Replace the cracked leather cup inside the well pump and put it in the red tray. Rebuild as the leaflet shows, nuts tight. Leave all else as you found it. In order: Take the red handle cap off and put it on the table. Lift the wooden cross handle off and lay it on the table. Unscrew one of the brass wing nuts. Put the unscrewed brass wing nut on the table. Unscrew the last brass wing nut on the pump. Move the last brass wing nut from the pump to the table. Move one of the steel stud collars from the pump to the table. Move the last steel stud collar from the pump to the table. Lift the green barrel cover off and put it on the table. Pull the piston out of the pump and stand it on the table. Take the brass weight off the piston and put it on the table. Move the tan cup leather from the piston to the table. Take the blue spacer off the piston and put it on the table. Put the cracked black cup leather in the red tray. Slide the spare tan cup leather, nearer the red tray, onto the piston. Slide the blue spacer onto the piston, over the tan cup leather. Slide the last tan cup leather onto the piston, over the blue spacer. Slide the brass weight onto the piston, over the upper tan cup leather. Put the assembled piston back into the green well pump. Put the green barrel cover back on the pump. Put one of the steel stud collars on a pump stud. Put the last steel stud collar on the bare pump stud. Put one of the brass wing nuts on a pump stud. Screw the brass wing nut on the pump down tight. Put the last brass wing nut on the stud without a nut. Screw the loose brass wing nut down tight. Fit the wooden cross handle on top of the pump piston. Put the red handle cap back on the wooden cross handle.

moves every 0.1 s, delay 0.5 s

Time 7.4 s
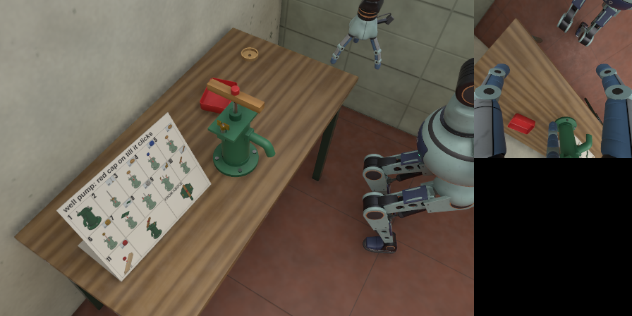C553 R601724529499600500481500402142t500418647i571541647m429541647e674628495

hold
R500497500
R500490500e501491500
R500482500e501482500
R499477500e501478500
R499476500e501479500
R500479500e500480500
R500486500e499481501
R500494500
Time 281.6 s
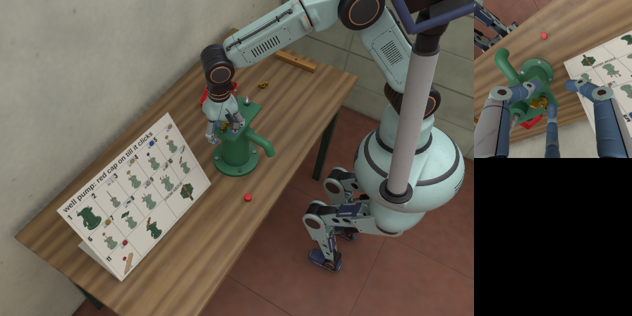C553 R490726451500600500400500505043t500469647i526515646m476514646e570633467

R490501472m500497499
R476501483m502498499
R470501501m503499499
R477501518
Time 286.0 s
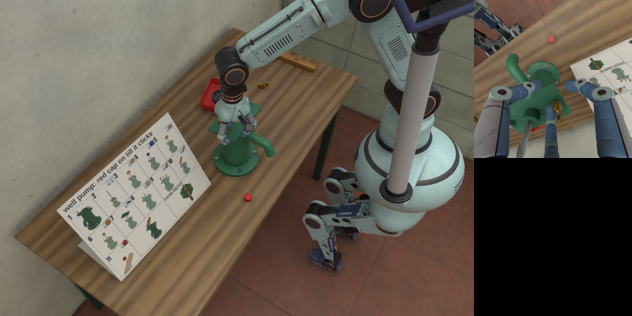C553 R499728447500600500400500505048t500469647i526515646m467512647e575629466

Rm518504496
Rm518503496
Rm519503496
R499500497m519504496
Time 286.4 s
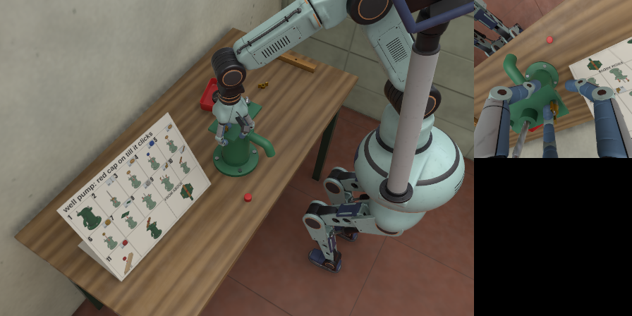C553 R498728447500600500400500505048t500469647i526515646m467510647e574630466

R498500496m520504495
R496500494m520504495
R494501493m521505495
R493501493
R492500493
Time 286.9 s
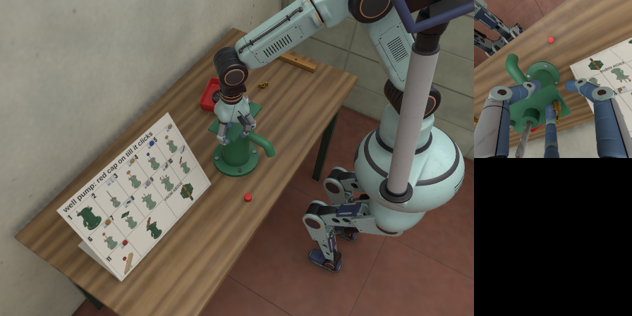C553 R499728447500600500400500505047t500469647i526515646m470513647e575629466

R491500493m522506495
R490500492m525510494
R490500492
R490500492m526515494
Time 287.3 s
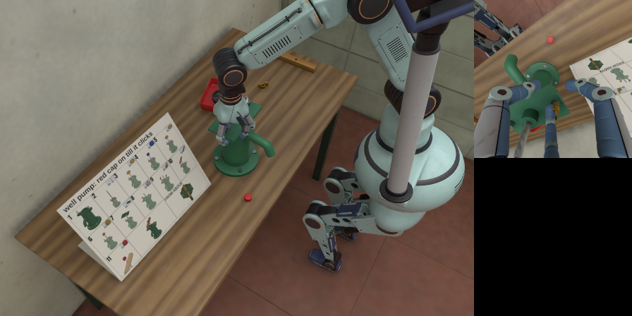C553 R498728447500600501400500506047t500469647i526515646m469511647e574630466

R489500491m527518494
R488500491m528520495
R487500490m529523495
R487500490m531526495
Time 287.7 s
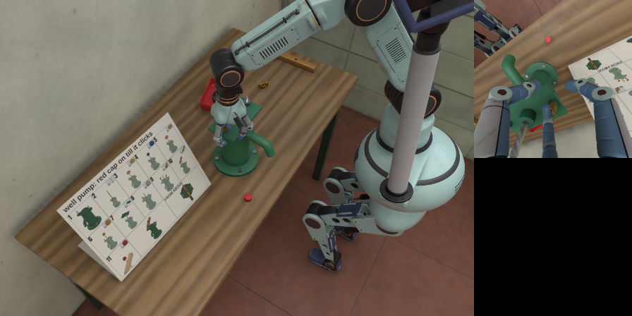C553 R496728446501600501400501507046t500469647i526515646m468505646e572631465

R500501500500500500500m531530494
Rm503512500
Rm485496505
Rm481492506
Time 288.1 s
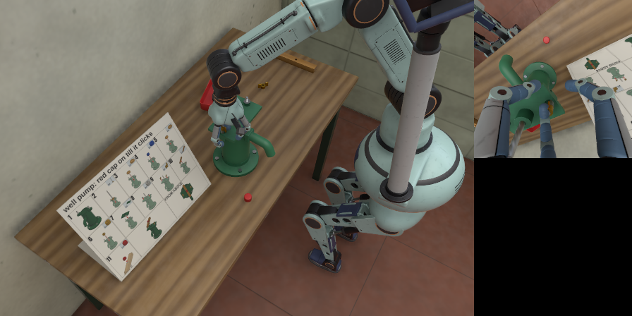C553 R494728445501600500400501507047t500469647i526515646m467499645e570632465

Rm486494504
Rm491495501
Rm494496501
R502497501500498500500m495498501
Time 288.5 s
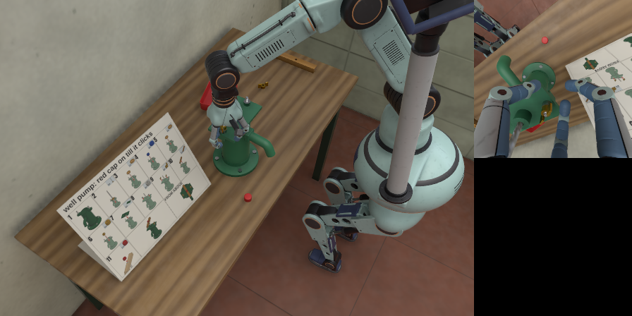C553 R494728445500600500400500507042t500469647i526515646m489524643e571632465

R504493503m494497501
R503488505500499500500
R500485509
R496488519m494495500
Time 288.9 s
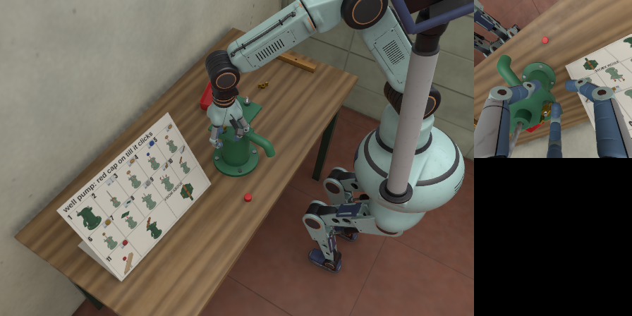C553 R494728445501600500400500507044t500469646i526515646m478518646e571632465

R492493527m494494500
R492495525m500498500
R495497517m501500500
R498499508m502501500
